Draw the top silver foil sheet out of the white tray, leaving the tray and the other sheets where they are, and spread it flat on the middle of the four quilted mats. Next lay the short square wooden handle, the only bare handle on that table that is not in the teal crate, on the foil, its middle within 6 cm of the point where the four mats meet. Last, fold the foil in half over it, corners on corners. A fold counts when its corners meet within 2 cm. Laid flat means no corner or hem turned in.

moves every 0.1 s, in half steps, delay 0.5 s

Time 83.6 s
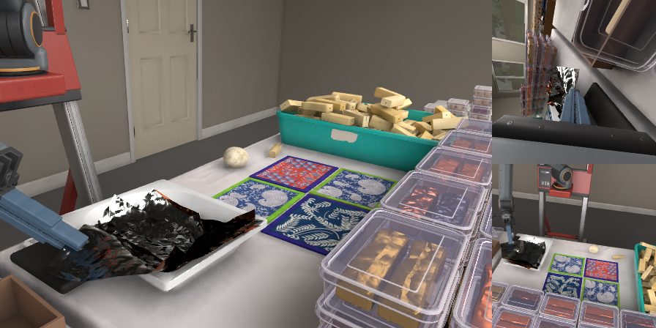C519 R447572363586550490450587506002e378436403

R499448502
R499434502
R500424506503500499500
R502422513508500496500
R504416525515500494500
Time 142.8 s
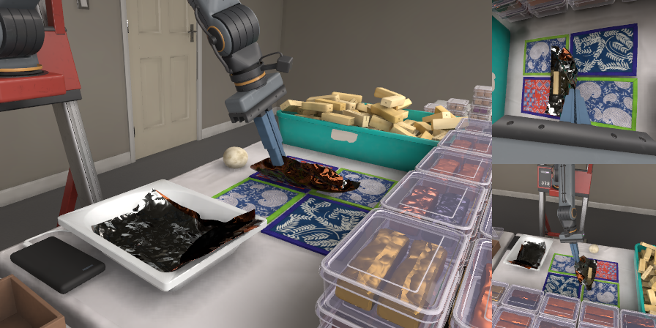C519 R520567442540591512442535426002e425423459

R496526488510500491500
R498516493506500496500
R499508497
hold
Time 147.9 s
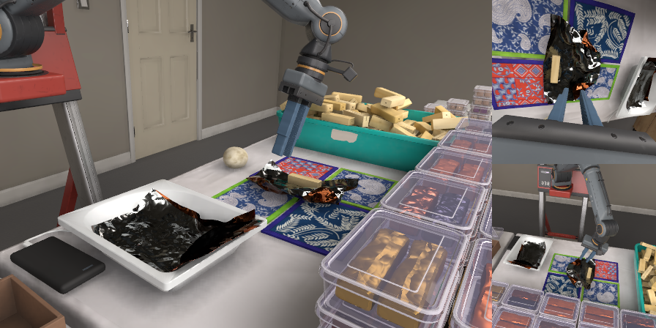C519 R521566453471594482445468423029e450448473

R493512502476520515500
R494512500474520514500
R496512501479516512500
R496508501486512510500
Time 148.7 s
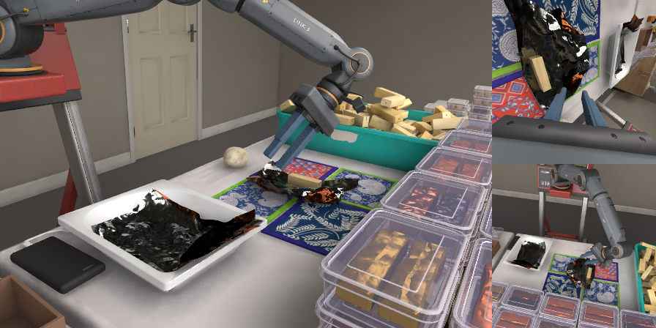C519 R517571455439572468439431461039e464478479

R499504497
R498512495
R494520492
R491522489
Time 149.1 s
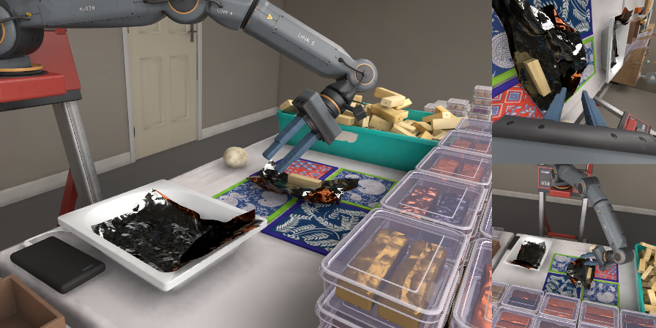C519 R516572455434567466440426470039e465485480

R490520486
R490514486
R488508487
R487502489
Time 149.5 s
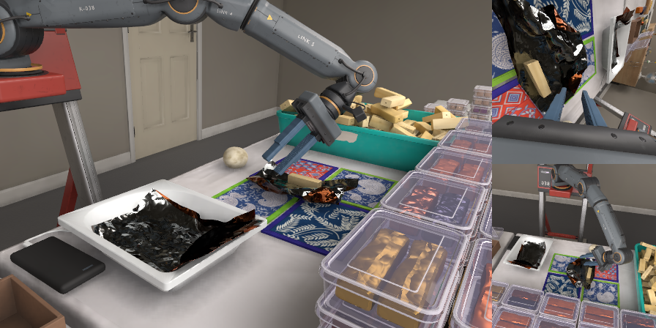C519 R516573454434567467440426470039e465486479

R487500489
R489498490
R489494490
R489490490
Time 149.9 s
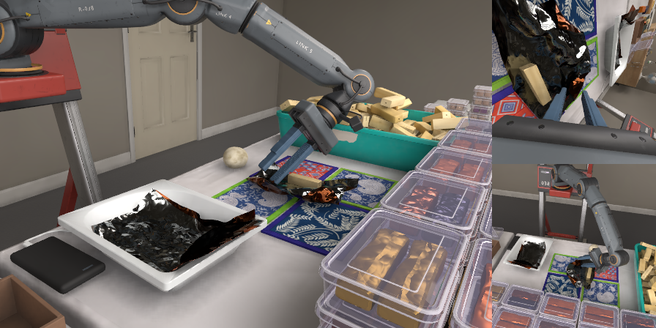C519 R514578452434567467440426470039e465486478

R492492493
R495494496
R497496497
hold
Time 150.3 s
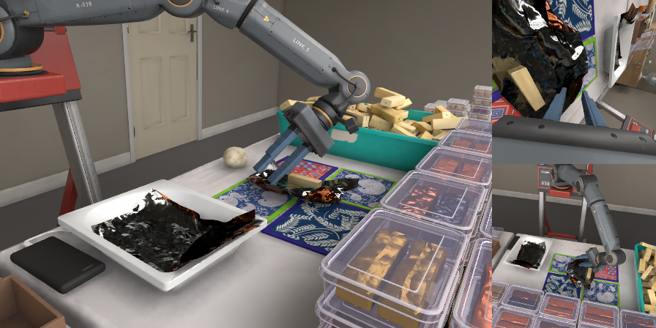C519 R511578449434567467440426470039e464482476

hold
hold
R505494504
R513486506
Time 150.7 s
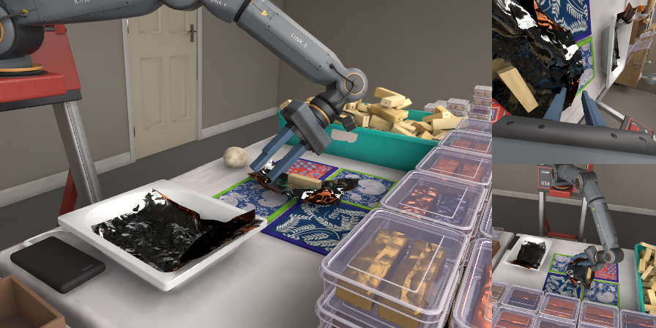C519 R509576448434567467440426470039e463478476

R518480508501500496500
R520476509505500491493
R517476506509502480500
R515480501512504472483
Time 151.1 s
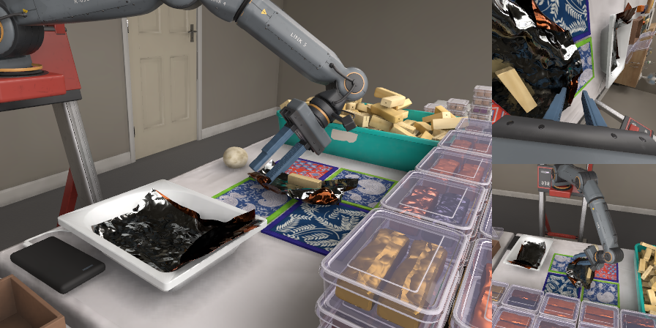C519 R509576447434567467440426470039e463478475

R515480494513508469500
R518486491516512467490
R520486486515514469500
R524488481513514469495
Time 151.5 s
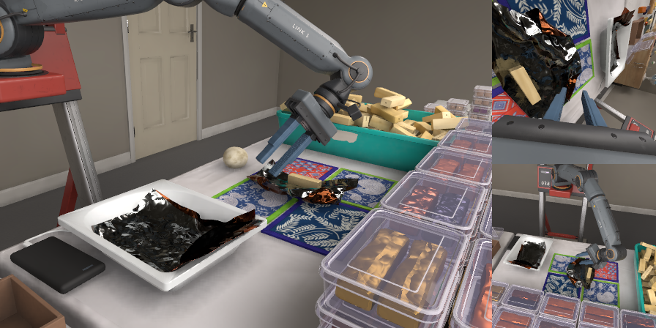C519 R513572449437571469436430468039e463477476

R526492475511516468500
R524494472511516470495
R519498475508514477500
R515498480506510483500
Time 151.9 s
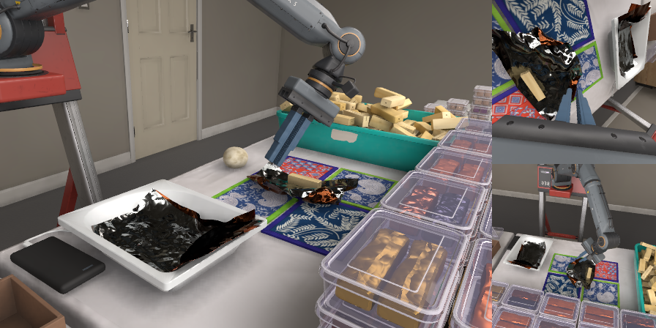C519 R517568448455587481420451467012e456460472

hold
R503498497
hold
R498500499
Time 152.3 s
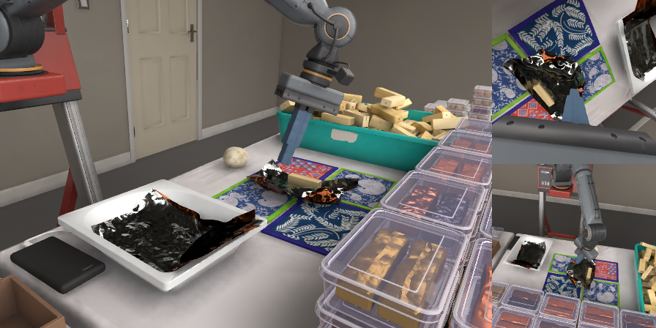C519 R522566442474596493407473474000e450449465

hold
R500502500
R497520497499502502500
R491542495499502504500
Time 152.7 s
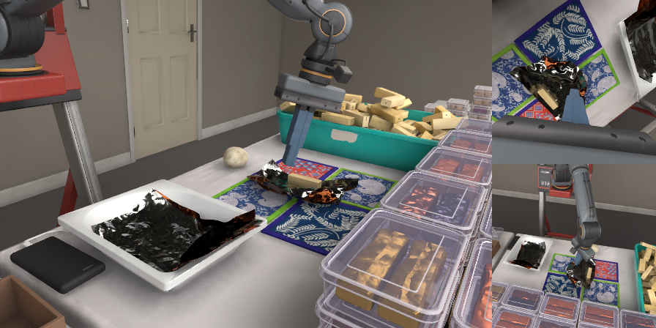C519 R524566440479598495405478476000e448447463

R487556494498502506500
R487558495496500505500
R491548497
R492528497500500500500
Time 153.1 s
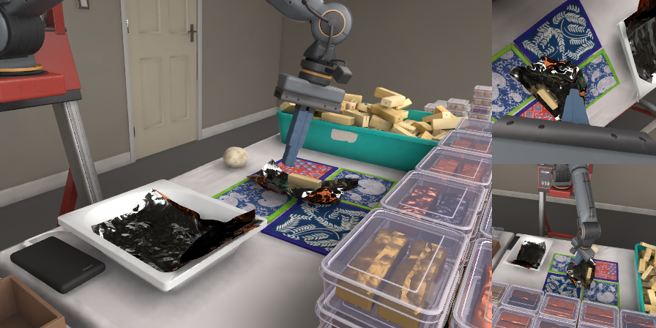C519 R524567440479598495405478476000e448447463

R496512499
hold
R500500500
hold
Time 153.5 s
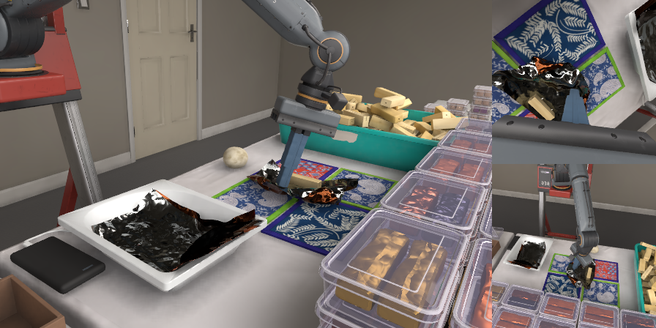C519 R521579439475597493406474477000e451453462

hold
R500500500
R500502500
R500506500
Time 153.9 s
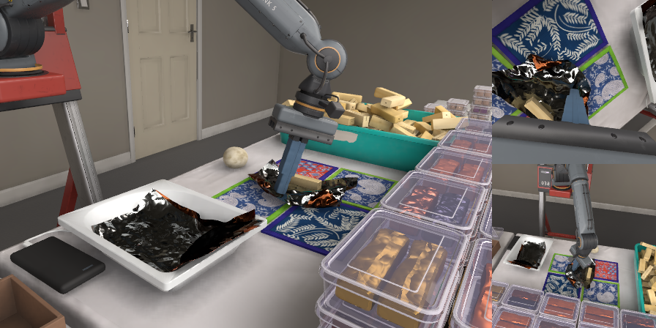C519 R521581439475597494406474478000e452454461

R500508500
R500508500
R500508500
R500508500
R500508500
R500508500
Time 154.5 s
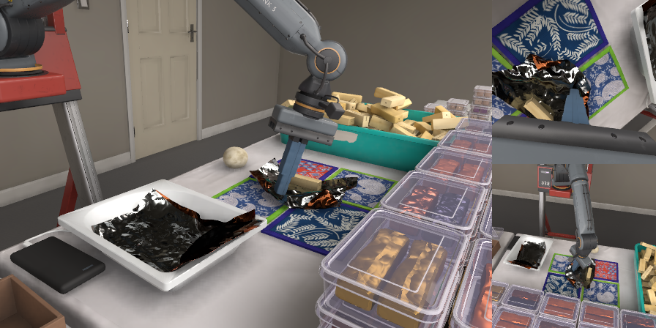C519 R521582439475597494406474478000e452454461

R500500500
hold
hold
hold
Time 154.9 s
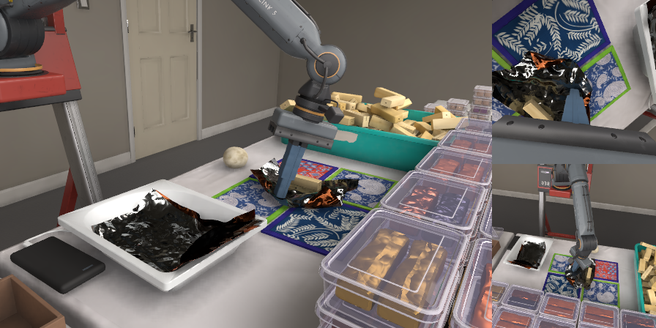C519 R521584439475597494406474478000e453455461

hold
hold
hold
hold
hold
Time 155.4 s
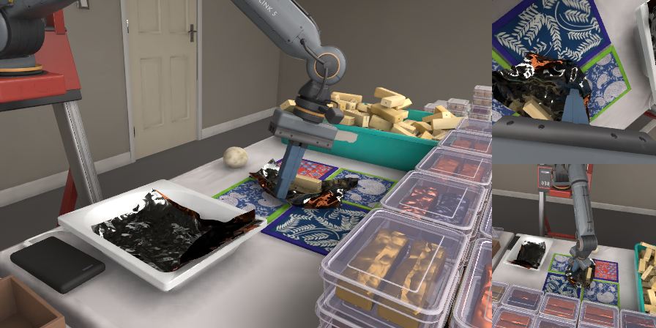C519 R521584439475597494406474478000e453456461

hold
R500500500500500500510
R500500500500498500509
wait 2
R500502500499500502510
R496500499499500510500
R494498498497500520520
R491496497497500522500
R490496499496500518525
R490502499498500506500
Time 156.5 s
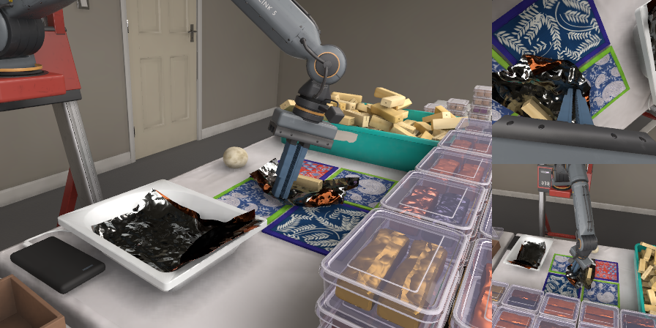C519 R521584439475597493406474477007e453455461

R490506499502500494510
R486506497505500485500
R488510498506500477510
R484510499507500475500
